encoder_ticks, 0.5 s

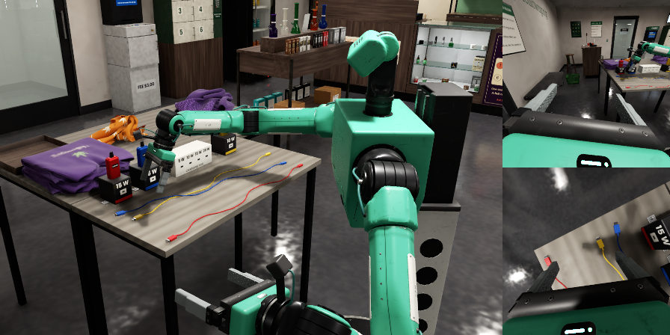R joints 78 30 -69 85 -107 81 13, 730 -111 140, 31 23 -92, 62 -79 0, 110. L joints 4 47 57 97 112 -88 125, 452 622 300, 78 -62 -7, -62 -76 -21, 110. Torso joints 559. Base. Camera 370 1235 772, 2 -92 -39, -100 -3 1
2938,2388,1259,3011,826,2971,2199,110,2094,2585,2695,3151,3317,1052,3469,110,559,0,0,2048

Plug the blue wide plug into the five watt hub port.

2937,2391,1260,3016,826,2970,2200,110,2093,2584,2697,3155,3317,1052,3471,110,559,31,34,2048
